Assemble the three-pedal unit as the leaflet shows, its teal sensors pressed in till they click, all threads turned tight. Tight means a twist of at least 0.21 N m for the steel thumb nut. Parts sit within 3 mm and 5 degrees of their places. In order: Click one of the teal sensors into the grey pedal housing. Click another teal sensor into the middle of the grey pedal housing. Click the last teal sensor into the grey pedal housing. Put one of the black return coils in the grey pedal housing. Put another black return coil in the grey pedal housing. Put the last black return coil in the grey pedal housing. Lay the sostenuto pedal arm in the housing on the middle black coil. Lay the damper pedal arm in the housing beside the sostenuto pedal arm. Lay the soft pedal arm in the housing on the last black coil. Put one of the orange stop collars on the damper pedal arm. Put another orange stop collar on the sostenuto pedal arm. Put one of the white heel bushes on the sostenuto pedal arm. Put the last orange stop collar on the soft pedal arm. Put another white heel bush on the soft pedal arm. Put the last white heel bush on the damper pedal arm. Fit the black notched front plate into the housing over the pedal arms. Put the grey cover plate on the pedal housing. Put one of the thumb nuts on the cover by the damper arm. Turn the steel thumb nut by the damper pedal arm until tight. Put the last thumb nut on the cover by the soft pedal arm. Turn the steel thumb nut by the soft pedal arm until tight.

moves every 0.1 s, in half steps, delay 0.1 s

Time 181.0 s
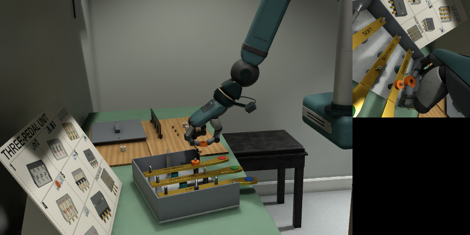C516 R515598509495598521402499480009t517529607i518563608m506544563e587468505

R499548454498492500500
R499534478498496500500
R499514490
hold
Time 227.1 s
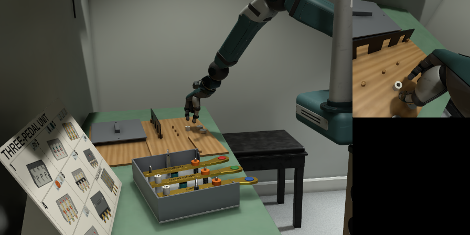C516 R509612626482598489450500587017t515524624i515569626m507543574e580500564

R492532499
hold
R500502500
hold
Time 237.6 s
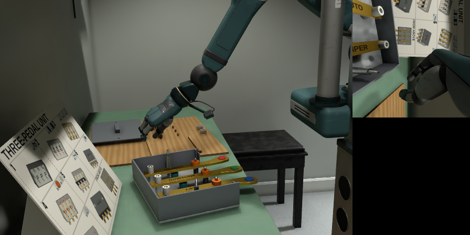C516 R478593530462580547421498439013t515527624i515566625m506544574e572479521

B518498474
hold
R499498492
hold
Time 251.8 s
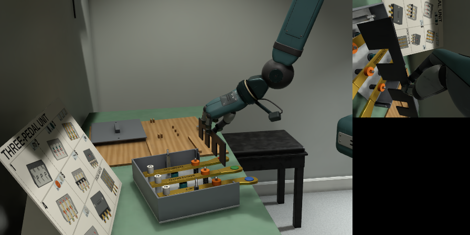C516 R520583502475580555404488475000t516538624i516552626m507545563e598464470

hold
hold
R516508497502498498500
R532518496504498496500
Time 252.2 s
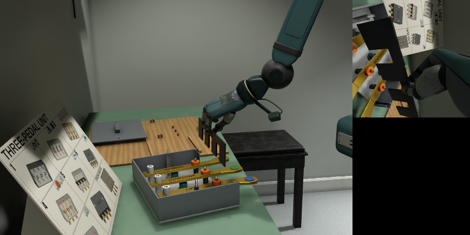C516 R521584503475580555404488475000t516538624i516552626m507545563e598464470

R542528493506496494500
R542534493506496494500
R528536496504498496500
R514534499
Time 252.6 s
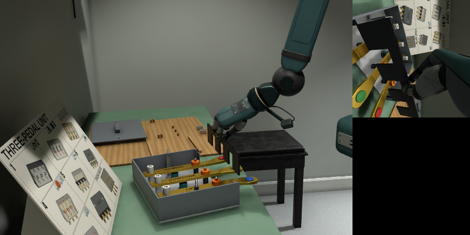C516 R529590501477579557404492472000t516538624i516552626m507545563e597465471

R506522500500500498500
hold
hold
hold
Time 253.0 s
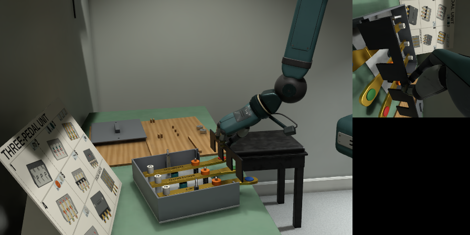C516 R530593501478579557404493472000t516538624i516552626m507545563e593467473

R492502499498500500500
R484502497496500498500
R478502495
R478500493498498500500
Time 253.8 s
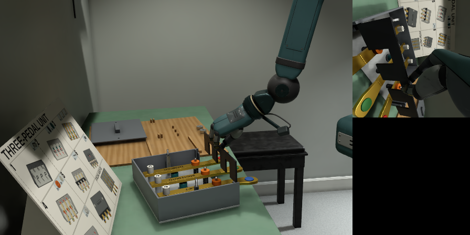C516 R525594499477580555405493471000t516538624i516552626m507545563e592468472

R486500493500496500500
R486500493
R486500495
R486500495500498500500
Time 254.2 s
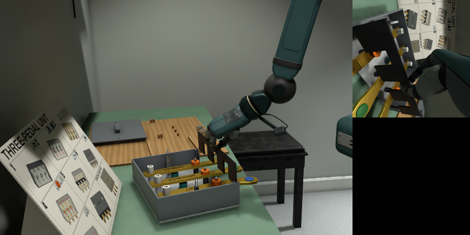C516 R522594498477580555405494469000t516538624i516552626m507545563e591469471

R490500497
hold
hold
hold
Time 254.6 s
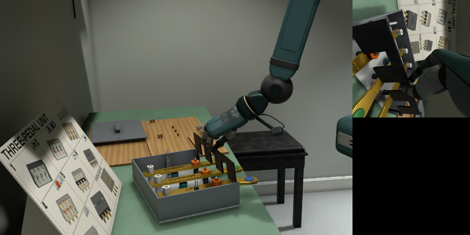C516 R521594497476580555405494468000t515538624i516552626m507545563e590469471

hold
hold
R500500498
hold
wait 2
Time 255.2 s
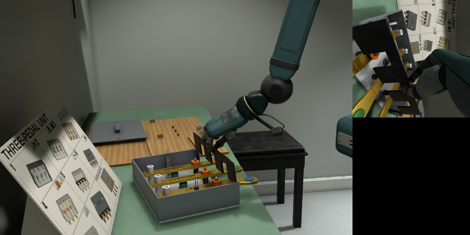C516 R520594497476580555405493468000t515538624i516552626m507545563e590469471

R500506500
R500514500
R500518500
R500516500
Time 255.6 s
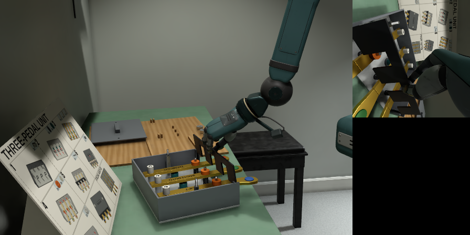C516 R520596497476580555405494468000t515538624i516552626m507545563e588471471

R502512500
hold
hold
hold
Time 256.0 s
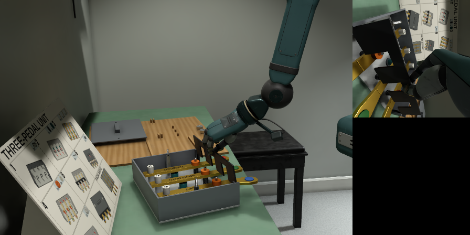C516 R521597497476580555405493468000t513539624i516552626m507545563e587471472

R498498500
R500490500
R506490502
R516492505500502500500
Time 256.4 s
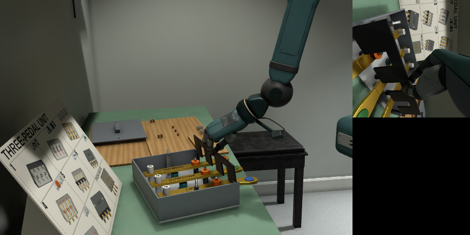C516 R521596498476580555405494468000t514538624i516552626m507545563e588470471

R522496507500504500500
R523496509
R514498505500502500500
Rt503509497i502490496
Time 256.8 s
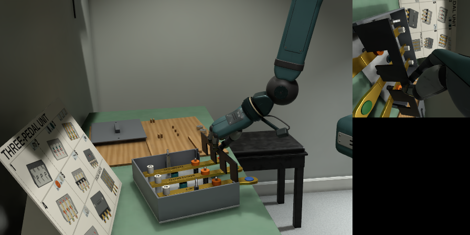C516 R525595499477580555405494470000t515538624i516552626m507545563e590469472

hold
hold
R504480504498502504500
R510462505497506508500
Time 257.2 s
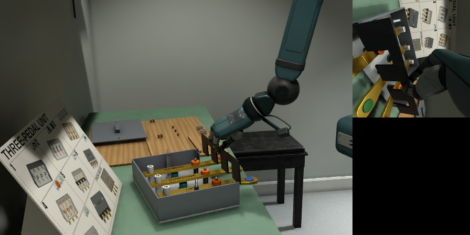C516 R525595499478580555405494471000t515538624i517552626m507545563e591469472

R521466509495512514500
R527488510493516518500
R521516511493512516500
R512532507497508510500
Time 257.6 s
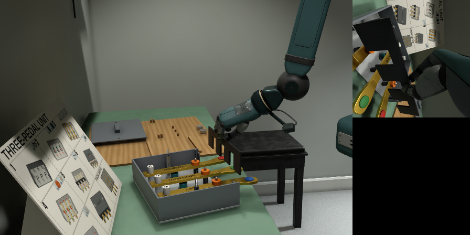C516 R529591501473580554404481480000t515538624i517552626m507545563e594467472

R506526504
R502512502
hold
hold
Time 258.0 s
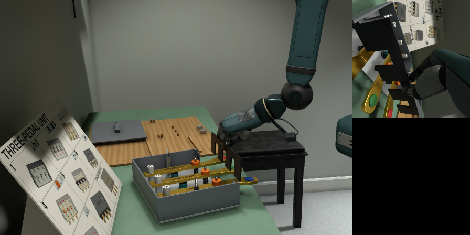C516 R530594501472580554404479481000t515538624i517552626m507545563e590470474

R496498500502498498500
R494498498504496496500
R494498498504494496500
R494500498504494496500
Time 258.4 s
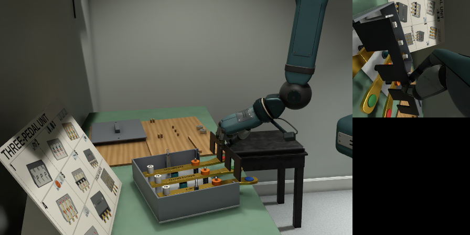C516 R529594501473579555404481479000t515538624i517552626m507545563e590470474

R492500499504494496500
R490498497504494496500
R486498495
R484500493500496498500
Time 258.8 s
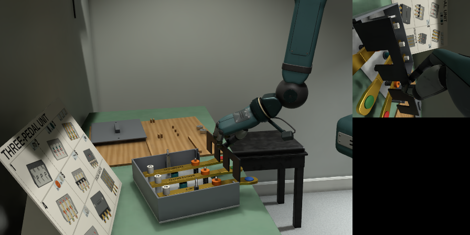C516 R527594500473578556404485475000t515538624i517552626m507545563e590469473

R487500491
R495500490500498500500
R495498492500498502500
R492500495500498500500t504509497
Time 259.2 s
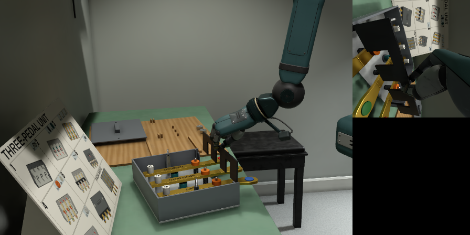C516 R525594499473579555405485474000t515538624i517552626m507545563e590470473

R488500495500498500500
R488500495500498500500
R488498495500498500500
R488500495500498500500
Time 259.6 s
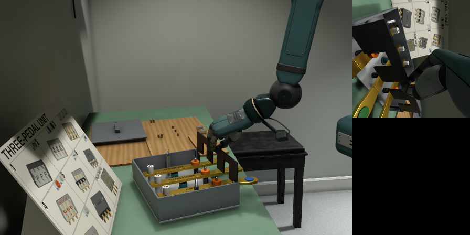C516 R523594498472579555405485472000t516538624i517552626m507545563e589470472

hold
R498500498
hold
hold
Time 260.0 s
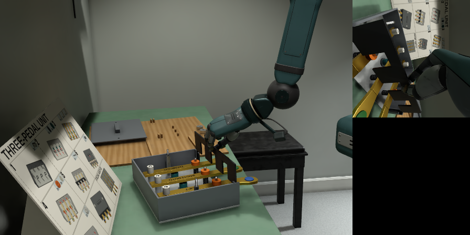C516 R521594498471579555405485471000t516538624i517552626m507545563e588470472

R500506500
R500512500
R500516502
R500516502
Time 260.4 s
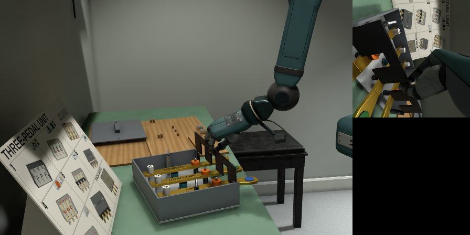C516 R521596498471579555405485472000t516538624i517552626m507545563e587472472

R500510500
hold
hold
hold
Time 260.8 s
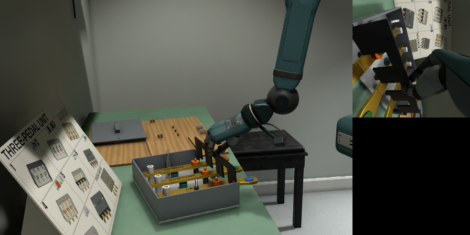C516 R521597498471579555405485472000t515538624i517552626m507545563e585473473

R502512500
R502526500
R504534502
R504534502
R504532500
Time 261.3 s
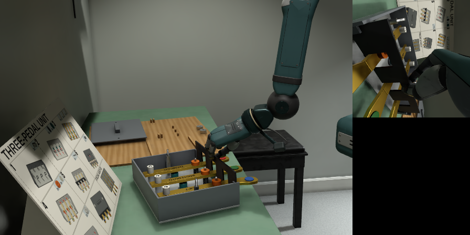C516 R522602498472578555405485472000t516538624i517552625m507545563e581477475

R504528500
R504518500500500500500
hold
hold
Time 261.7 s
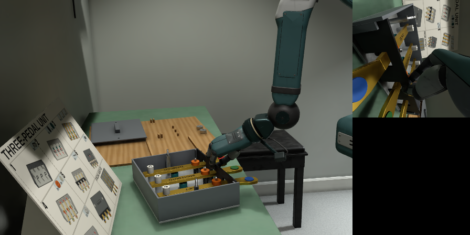C516 R522607498472578555405485472000t516538624i517552625m507545563e578481476

hold
Rt502505499i500495499
Rt500499500i500499500
Rt500498500i500502500
Rt500496500i500504500
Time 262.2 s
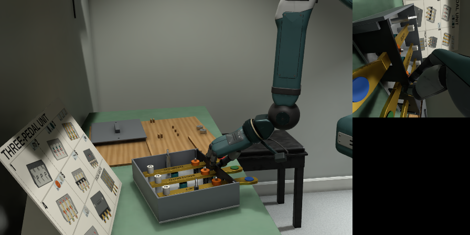C516 R522607498472578555405485472000t515537624i516553626m507545563e578481476

Rt501496500i500505500
Ri500504500
Rt500499500i499505500m500499505
Rm500499504
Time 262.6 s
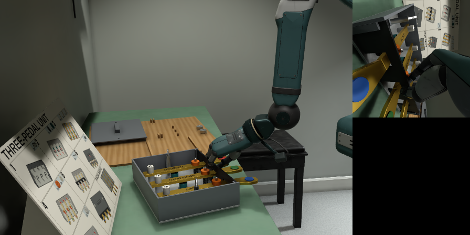C516 R523607498472578555405485472003t516533624i517557626m507545563e578481476

Rm500499508
hold
R500492500m500500505
R500476500
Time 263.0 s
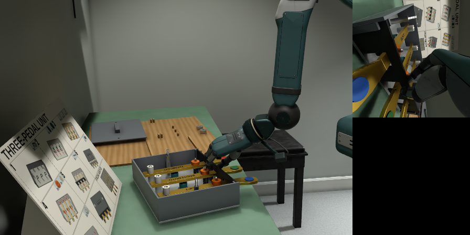C516 R523607498472578555405485472004t516533624i516560626m507543570e578481476

R500462500m500500502
R500454500
R500456502
R500460502m500500501
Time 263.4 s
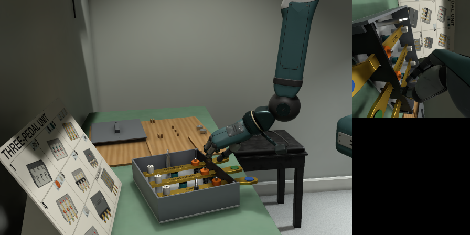C516 R522601498471578555405485472004t516533624i516561626m507543573e583475474

R502472500
hold
R500498500
hold
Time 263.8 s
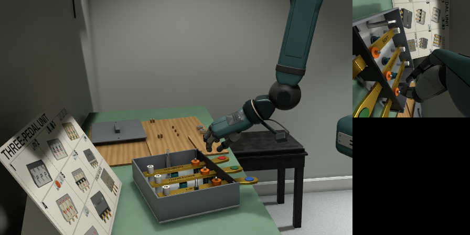C516 R523595498472578555405485472004t516533624i516561626m507543574e588471472

hold
Rt500499501i500502500m499500501
Rt499489502i500513502m499501510
Rt499474503i500528502m498514535
Rt500463500i506537500m498537547
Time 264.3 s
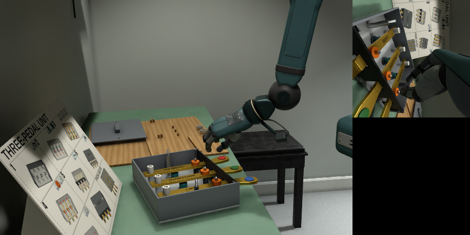C516 R522595498472578555405485472013t515527626i516568627m506543581e588471472

Rt501465496i505529497m499557538
Ri506518496m502544517
Rt500490497i504509497m502527502
Ri503507498m502513499
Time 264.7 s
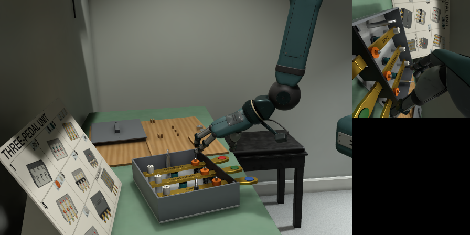C516 R522595498472578555405485472094t516490624i521600626m505597626e588471472

hold
hold
Rm500501500 B502500499
B508500496
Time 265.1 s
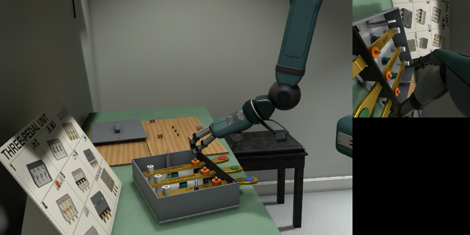C516 R522595498472578555405485472096t515488623i524606624m507606625e588471472

B517500492
B527500489
B537500487
B545500484
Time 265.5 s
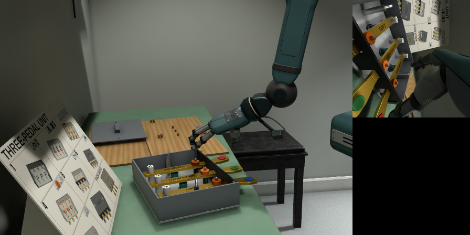C516 R522595510474578556404485475096t515488623i524606624m506606625e586471484

B553500478
R500500504 B560499473
B565499470
B569499467
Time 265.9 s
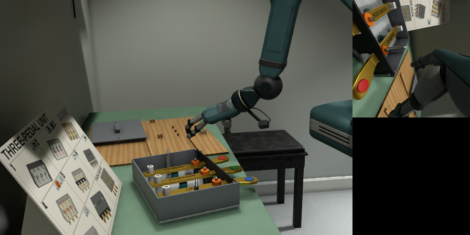C516 R521595535477578558403486481096t515488623i524606624m506606625e584471503

B572498466
B574498463
B574498464
B572498465
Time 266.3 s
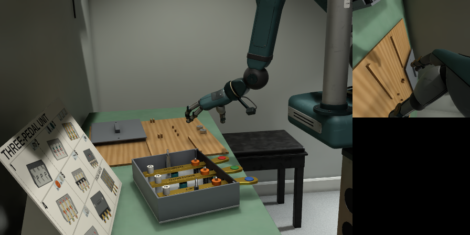C516 R523595580484578560401486492096t515488623i524606624m506606625e582471545

B570498465
B565498468
B560499470
B553499474
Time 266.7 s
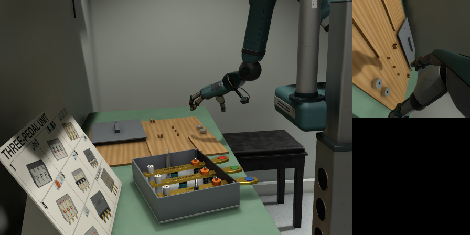C516 R528595617489578561401486501096t515488623i524606624m506606625e584471576

B545499477
B536499481
R500498498 B527500487
R500498496 B517500492
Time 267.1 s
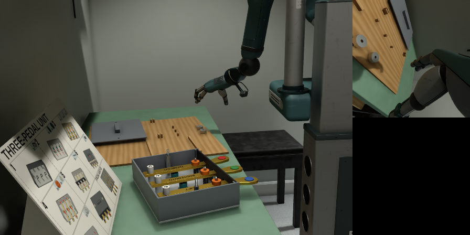C516 R533595639493579562401486507096t515488623i524606624m506606625e586471591

B508500496
B509500504
B521500516
B536501529
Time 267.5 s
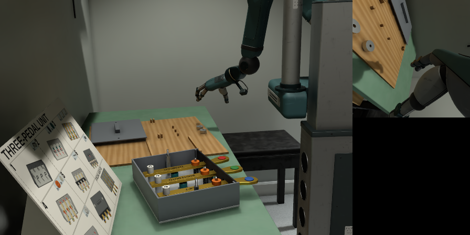C516 R534594644493578562401485507096t515488623i524606624m506606625e586471599

B549502541
R498502500 B557503548
B562503551
B561503549
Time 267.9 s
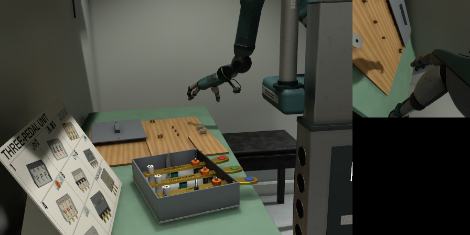C516 R524595652487578561401485497096t515488623i524606624m506606625e581471611

B556502545
B546502537
B533501527
R502498500 B517500513
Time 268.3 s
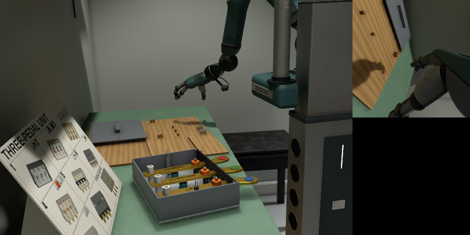C516 R511595662479579558402485485096t515488623i524606624m506606625e572471627

hold
hold
hold
hold
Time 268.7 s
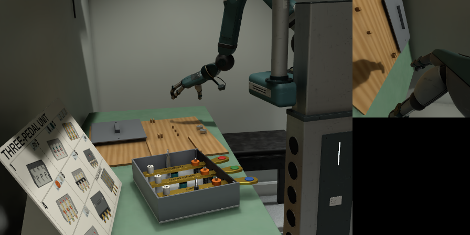C516 R508595663478578558403485482096t515488623i524606624m506606625e571471630

hold
hold
hold
R496500498t500502500i500499500m500498500
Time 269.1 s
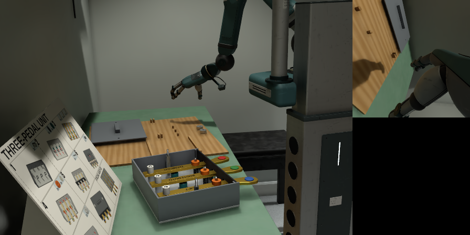C516 R508595663478578558403485482096t515488623i524606624m506606625e571471630

R479500489496498498500t500517501i500488501m500488500
R455502479492494497500t500517501i500486501m500488500
R430504467489492493500t500516501i500487500m500488500
R413504458485492491500t500513500i500488500m500488500
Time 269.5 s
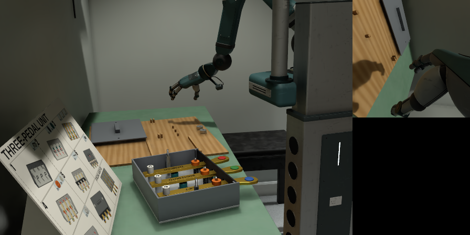C516 R502595660478581555403487481076t515503624i524593625m506596625e569472628

R405502452483492491500t500513500i500488500m500488500
R400502448483494491500t500512500i500488500m500488500
R400502448485494491500t500510500i500488500m500488500
R400504446485496491500t500507500i500490500m500488500
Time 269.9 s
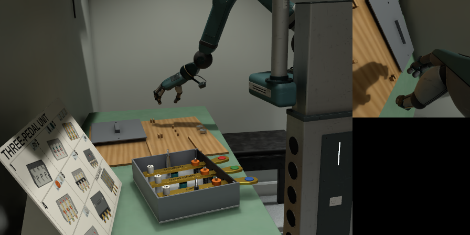C516 R486596652481587546403491478051t515516624i524580625m506583625e564474625

R400504446483498491500t500501500i500495500m500495500
R398504447483500491500t500502500i500497500m500495500
R398502449484502493500t500501500m500499500
R400504448484504493500t500505499i500497499m500497499
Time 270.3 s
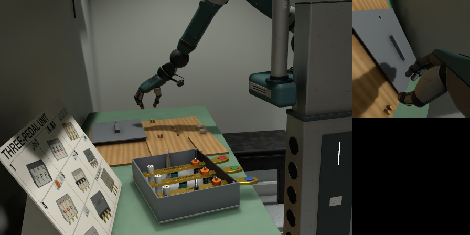C516 R463597641488593535403496477035t515522624i524571625m506572625e553484620

R403504450486504493500t500501500i500499500m500499500
R409504452486504493500t500504499i500497499m500497499
R425502461488506495500t500500501i500501500m500500501
R446502471492504497500t500499500
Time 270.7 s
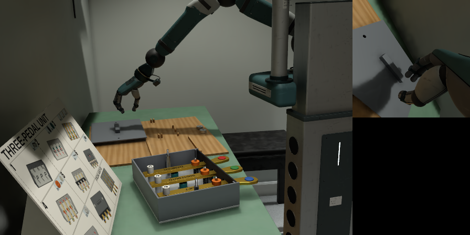C516 R446598632494596526402499480031t515524624i524569625m506570625e546493618

R473500484496502498500i500502501
R489500491t500499500
hold
R500500500500500502500
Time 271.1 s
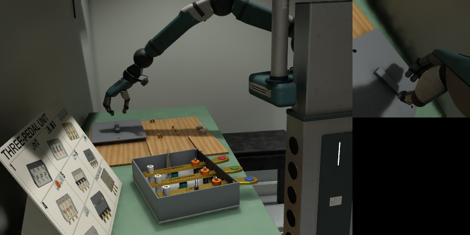C516 R439599628497597522402501482032t515523624i524571626m506571626e542499616

hold
hold
R498518496
R494536494
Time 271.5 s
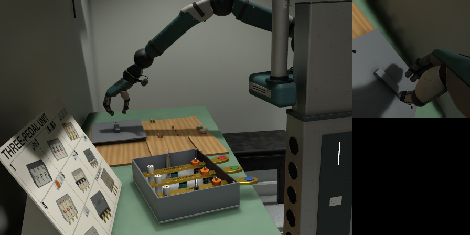C516 R439599628496597522402500482032t515523624i524571626m506571626e542500616

R489552493500498500500
R489552493
R494548494
R498538498
